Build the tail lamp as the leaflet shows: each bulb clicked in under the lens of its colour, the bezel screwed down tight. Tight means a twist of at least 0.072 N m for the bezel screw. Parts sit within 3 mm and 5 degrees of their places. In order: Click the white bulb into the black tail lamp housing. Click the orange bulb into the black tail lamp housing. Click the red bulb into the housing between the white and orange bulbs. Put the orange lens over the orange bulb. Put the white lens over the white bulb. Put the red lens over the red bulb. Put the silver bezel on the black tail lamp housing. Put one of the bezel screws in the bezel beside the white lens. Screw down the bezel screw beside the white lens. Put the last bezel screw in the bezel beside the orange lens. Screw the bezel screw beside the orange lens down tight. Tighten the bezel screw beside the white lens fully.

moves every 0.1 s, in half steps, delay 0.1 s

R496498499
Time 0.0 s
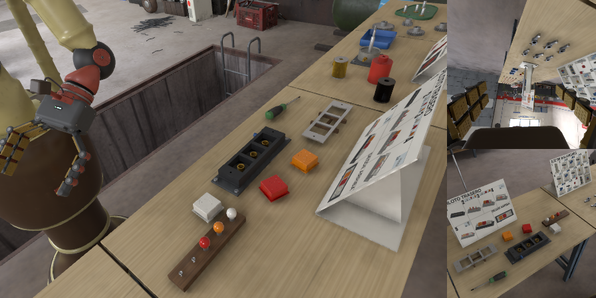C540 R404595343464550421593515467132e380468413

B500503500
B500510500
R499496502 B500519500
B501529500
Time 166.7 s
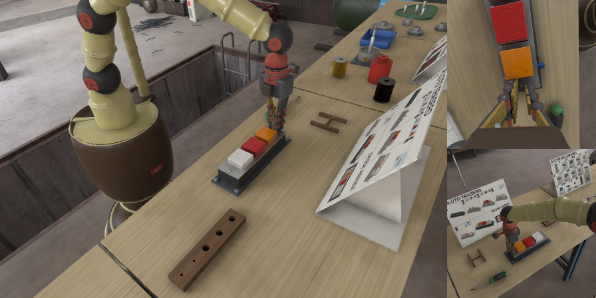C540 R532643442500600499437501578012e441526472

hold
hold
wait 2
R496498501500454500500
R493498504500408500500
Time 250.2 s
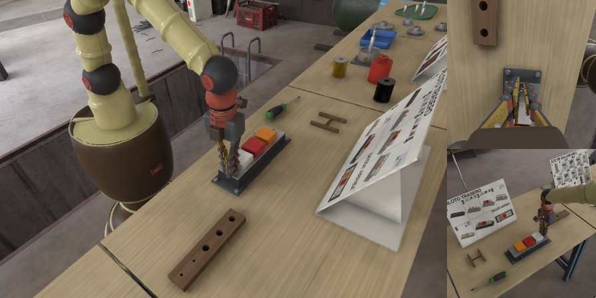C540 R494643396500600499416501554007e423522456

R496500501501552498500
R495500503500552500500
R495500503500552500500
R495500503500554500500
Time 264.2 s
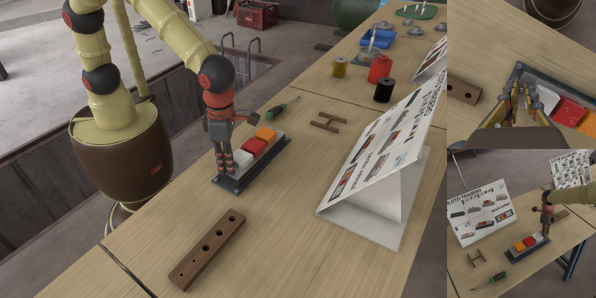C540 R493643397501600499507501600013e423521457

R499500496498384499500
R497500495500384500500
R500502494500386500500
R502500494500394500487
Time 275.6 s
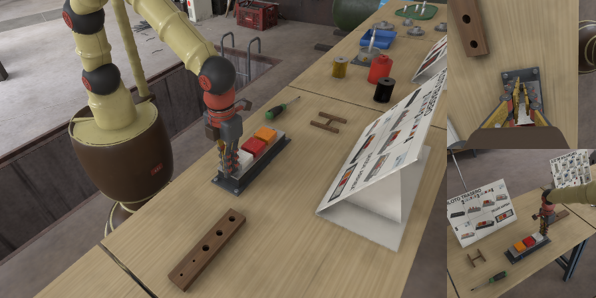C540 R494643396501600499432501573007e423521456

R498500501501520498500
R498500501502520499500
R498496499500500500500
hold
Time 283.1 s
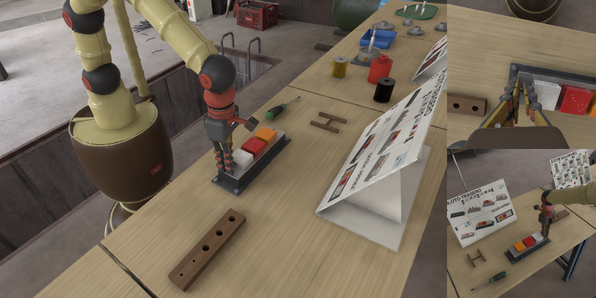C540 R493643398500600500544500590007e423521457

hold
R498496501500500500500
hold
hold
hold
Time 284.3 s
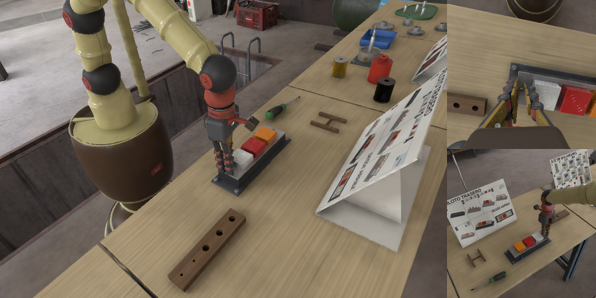C540 R493643398500600500544500590013e423521457

R498490501501502498500
R500476500499504498500
R500454500498496499540
R495436503497478503540
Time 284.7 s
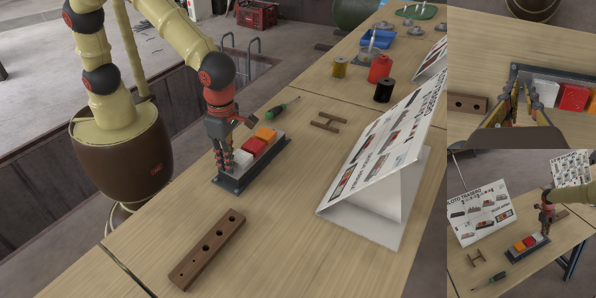C540 R493641398501600499545500589013e422520458

R490430505496458507540
R488440507495440509540
R485454508493430510540
R483462508490426512540
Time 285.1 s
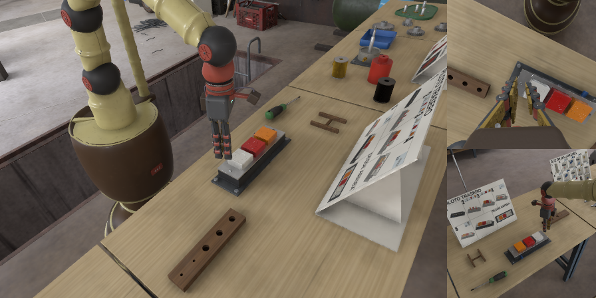C540 R492628399497600496513505599019e418517462

R482464511489426509540
R482468511488426507540
R483468509488426507540
R484470512486424504500
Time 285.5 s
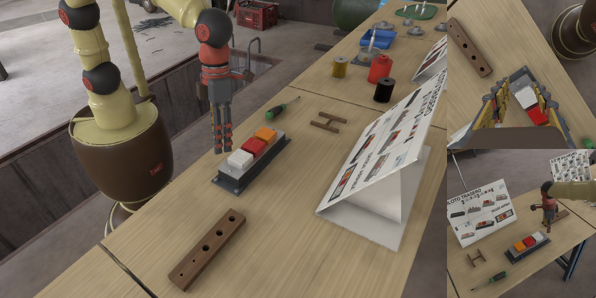C540 R489622401496599485461512591053e413513468

R485470510487424502500
R482470511485426500500
R482468511485426500500
R481468513486426498500
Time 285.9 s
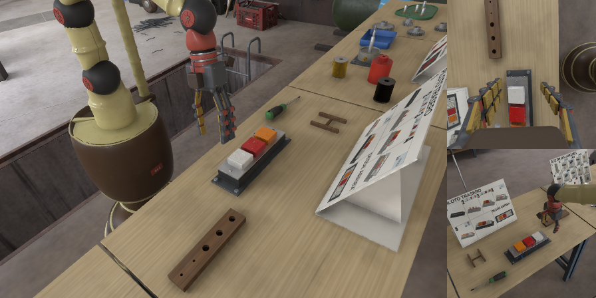C540 R486616404505597475420519557080e404509476

R479466515487426496500
R478466517490428493500
R479464515492436493500
R481468513493450494500
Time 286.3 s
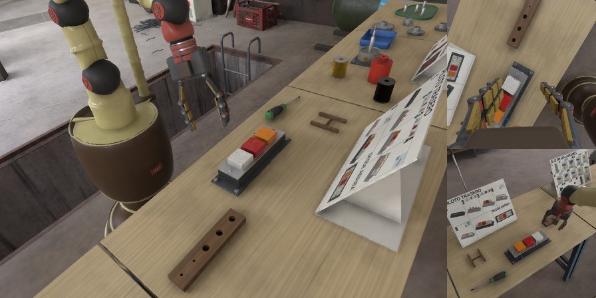C540 R482610407523594473404525507080e391506485

R487476509495468496500
R493488504498486499500
hold
hold
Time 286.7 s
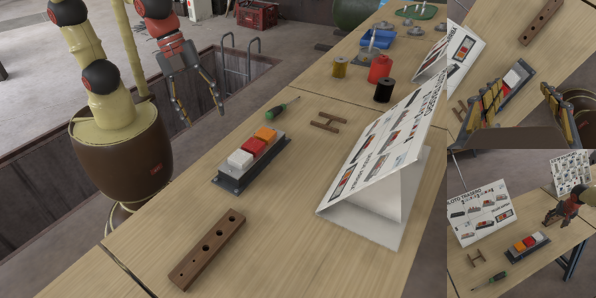C540 R480606409529592475405527487080e384505489

hold
hold
hold
hold
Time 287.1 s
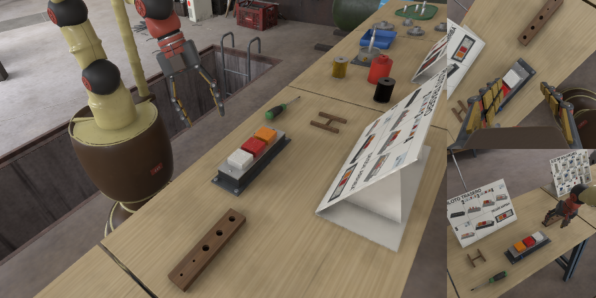C540 R481606409529592475404527488080e384505489

hold
hold
hold
hold
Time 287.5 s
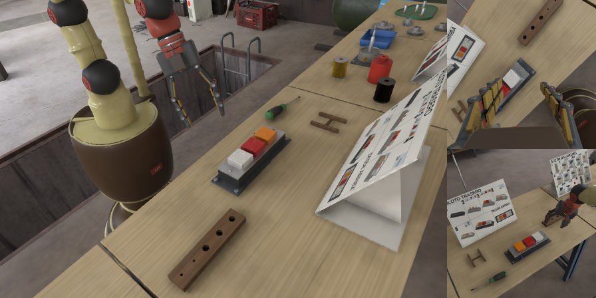C540 R481606409529592475404527488080e384505489

hold
hold
hold
hold
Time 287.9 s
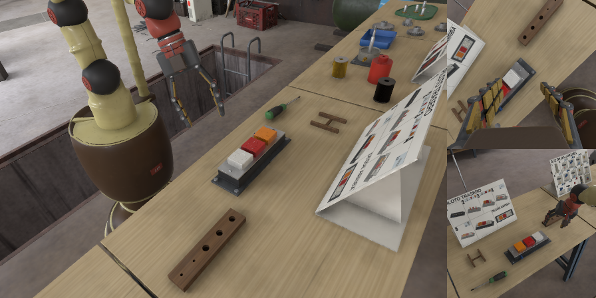C540 R481606409529592475404527488080e384505489

done
